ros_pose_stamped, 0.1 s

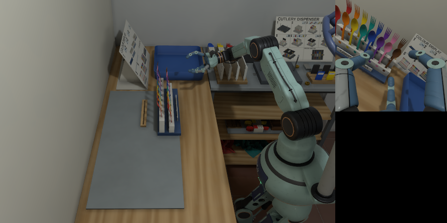R 391 -551 1061, 95 23 -21, 24 -97 -1, 88, tips 0 -52 146, 45 26 147, -45 26 147. Base. Camera 523 910 1973, -1 -76 -65, -100 -1 2
pose: {position: {x: 0.3910, y: -0.5509, z: 1.0607}, orientation: {x: -0.771, y: -0.092, z: -0.626, w: 0.078}}
gripper: {position: 0.0879}
thumb: {thumb_x: 0.0000, thumb_y: -0.0520, thumb_z: 0.1465}
index: {index_x: 0.0453, index_y: 0.0260, index_z: 0.1467}
middle: {middle_x: -0.0447, middle_y: 0.0257, middle_z: 0.1468}
base: {forward: 0.0000, left: 0.0000, turn_left: 0.000}

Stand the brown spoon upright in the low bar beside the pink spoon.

pose: {position: {x: 0.3683, y: -0.5287, z: 1.0948}, orientation: {x: -0.755, y: -0.171, z: -0.618, w: 0.139}}
gripper: {position: 0.0883}
thumb: {thumb_x: 0.0000, thumb_y: -0.0516, thumb_z: 0.1467}
index: {index_x: 0.0454, index_y: 0.0264, index_z: 0.1468}
middle: {middle_x: -0.0450, middle_y: 0.0259, middle_z: 0.1468}
base: {forward: 0.0000, left: -0.0001, turn_left: 0.000}
